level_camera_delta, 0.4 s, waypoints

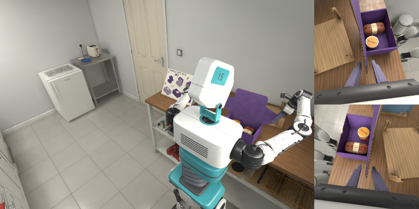R 764 856 969, -27 93 26, 71 0 71, 38. L 497 857 1237, 26 93 -26, -71 1 -70, 38. Base. Camera 1034, -5 56 83, 100 9 0

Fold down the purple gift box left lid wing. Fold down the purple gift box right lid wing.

R500500500500501499462 L500500500499500500462 B500500500
